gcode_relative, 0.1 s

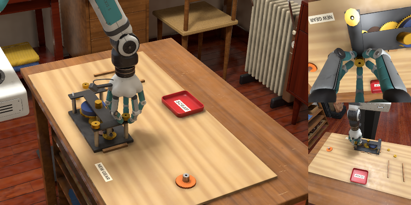R 475 -22 867, -1 0 -100, 88 47 -1, 34, tips 0 -25 147, 24 -8 146, 14 20 147, -15 21 146, -24 -8 147. Base. Camera -70 -1248 1748, 39 75 -53, 89 -46 1

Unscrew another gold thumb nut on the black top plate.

G91 G1 X0.0 Y0.0 Z0.0 A0.0 B0.0 C-11.3 S33.9
